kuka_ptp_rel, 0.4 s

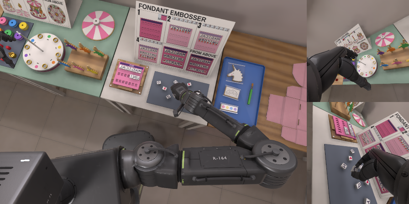R joints 48 107 -87 134 44 -21 36, 322 -364 83, 0 -1 -100, 95 32 -1, 8, tips 13 25 104, 13 53 105, 6 38 53, -8 34 48, -18 35 43. L joints 131 54 -114 116 83 -70 62, 511 204 350, 0 0 -100, -100 0 0, 81, tips 13 10 103, 18 -89 104, 3 -90 105, -11 -90 102, -24 -88 86. Torso joints 781. Base. Camera 140 -239 909, 20 -2 -98, -17 -99 -1

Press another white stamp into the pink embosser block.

R: PTP_REL {A1 -9.53, A2 -5.34, A3 14.14, A4 -4.61, A5 32.14, A6 -2.42, A7 -39.97}
R: GRIP(0.0)
R: SET_ring({ring_x 0.0, ring_y 0.9, ring_z -0.9})
R: SET_little({little_x -0.3, little_y 0.3, little_z -1.1})
L: PTP_REL {A1 0.03, A2 0.02, A3 0.01, A4 0.05, A5 0.00, A6 -0.03, A7 0.03}
